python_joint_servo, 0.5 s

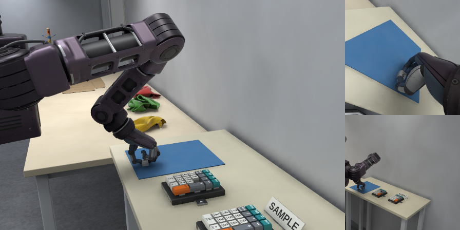R joints 103 4 -135 126 52 -79 154, 393 -16 3, 0 0 -100, 94 -35 0, 6, tips 15 25 90, 15 52 91, 5 36 59, -8 34 53, -18 33 48. Torso joints 668. Base. Camera -20 -859 428, 50 82 -29, 85 -53 -4
arm.servo_j([1.799, 0.065, -2.363, 2.196, 0.899, -1.378, 2.690])
arm.gripper.move(0.006)
arm.move_thumb(0.015, 0.025, 0.090)
arm.move_index(0.015, 0.052, 0.091)
arm.move_middle(0.005, 0.036, 0.059)
arm.move_ring(-0.008, 0.034, 0.053)
arm.move_little(-0.018, 0.033, 0.048)
torso.move(0.668)
base.move(0.000, 0.000, 0.000)

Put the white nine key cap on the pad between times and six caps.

arm.servo_j([1.944, 0.170, -2.373, 2.327, 0.829, -1.280, 2.537])
arm.gripper.move(0.000)
arm.move_thumb(0.016, 0.032, 0.088)
arm.move_index(0.016, 0.045, 0.089)
arm.move_middle(0.006, 0.037, 0.055)
arm.move_ring(-0.008, 0.034, 0.049)
arm.move_little(-0.018, 0.033, 0.045)
